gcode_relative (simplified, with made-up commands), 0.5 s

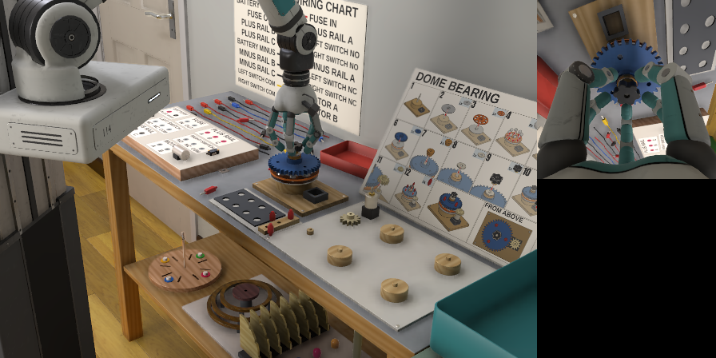R 367 450 109, 0 0 -100, -95 31 0, 47, tips 0 -32 147, 30 -10 147, 19 25 146, -18 26 147, -30 -10 146. Base. Camera 686 -938 682, -24 87 -42, 96 27 0

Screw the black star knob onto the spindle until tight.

G91 G1 X-0.5 Y0.4 Z-0.3 A0.0 B0.0 C53.4 S35.6
M100 (thumb) 0.0 7.3 0.0
M100 (index) -5.9 2.1 0.8
M100 (middle) -3.0 -3.8 -0.2
M100 (ring) 3.5 -5.6 0.3
M100 (little) 3.6 1.1 0.0
